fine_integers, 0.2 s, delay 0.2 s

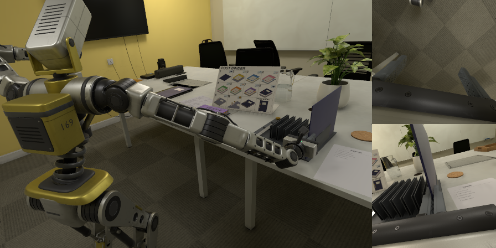R 356 -823 102, 86 -51 -1, -51 -86 0, 3. L 364 301 274, 0 0 -100, 0 100 0, 110. Base. Camera -517 -634 548, 86 32 -40, 31 -95 -10
35619,-82349,10182,19311,-5260,19111,273,36417,30117,27447,-2,-31413,7,11000,0,0,0

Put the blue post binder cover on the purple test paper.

34897,-82083,16462,19307,-5266,19103,0,36417,30121,27447,-2,-31414,8,11000,0,0,-1
